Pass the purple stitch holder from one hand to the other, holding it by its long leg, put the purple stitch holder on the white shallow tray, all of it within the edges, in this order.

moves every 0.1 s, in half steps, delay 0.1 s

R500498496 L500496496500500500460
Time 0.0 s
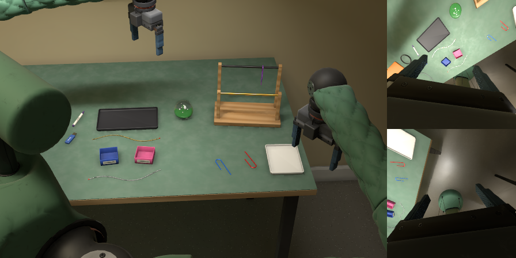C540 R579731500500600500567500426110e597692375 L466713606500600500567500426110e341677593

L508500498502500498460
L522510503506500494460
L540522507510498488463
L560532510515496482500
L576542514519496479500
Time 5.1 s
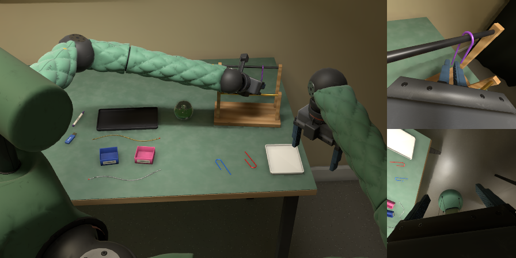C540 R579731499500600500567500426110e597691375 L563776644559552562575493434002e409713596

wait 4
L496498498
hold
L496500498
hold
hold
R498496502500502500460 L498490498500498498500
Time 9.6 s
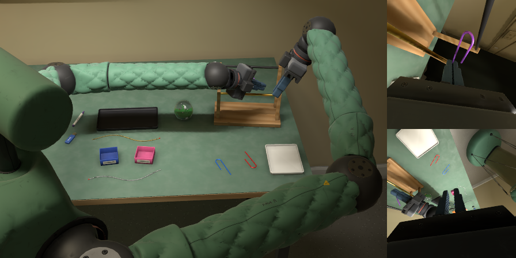C540 R561726563454589496478484404013e581693437 L562763623579546541539411524001e392736593

R489494536496518506500e472504551 L488472438522510489500
R489494536496516506500e470502551 L488472438524510489500
R489492538496516508500e468506551 L486474436528510491500
R489494536496518508500e468508551 L486476438528510491500
R489494534496518506500 L488476438528510491500
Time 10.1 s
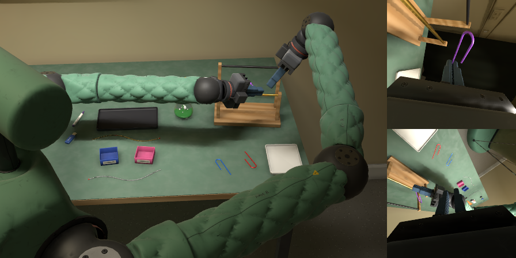C540 R558726572448586499466479408013e577694446 L558757609586531542533406503001e385743591

R487498534496516506500 L488478438530512493500e492526490
R485502530498514506500 L486478440530512493500e492522492
R483508525498512506500 L486482444530510493500e492524490
R481514519498510504500 L488482448530510493500e496524490
R480516513500506502500 L490482450528510495500
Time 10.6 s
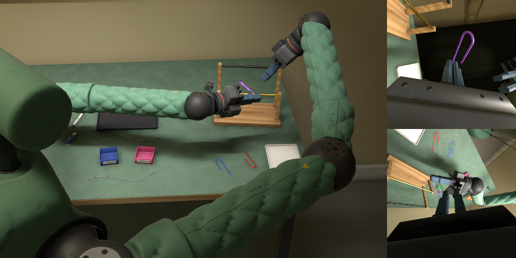C540 R554727582443582504454473415013e572695453 L555752592591512539524407471001e380749589

R478522507500504502500 L489486452526508495500
R480522503 L491486456524508495500
R484520500500502500500 L491490462520506497500
R486516500 L493488468518506497500
R490510498 L495490474514506496500e502508496
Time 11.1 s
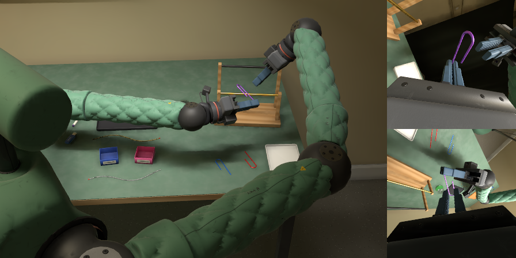C540 R550732584443582505452472417013e571699454 L552750582594502534519414452001e377754587

R492506498 L497494480510504498500
R496502496 L496494488506502498500
hold
hold
hold
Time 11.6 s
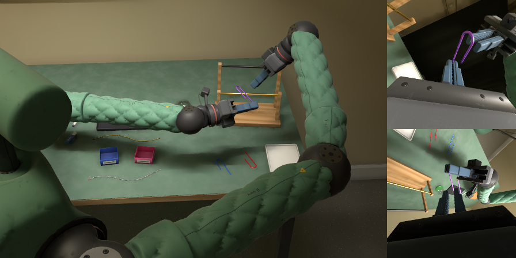C540 R548735584443582505452472417013e571700454 L551748578595497531516418445001e375755586

hold
hold
R498494494 L502496496
hold
R500494494 L502496496
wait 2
R492506496
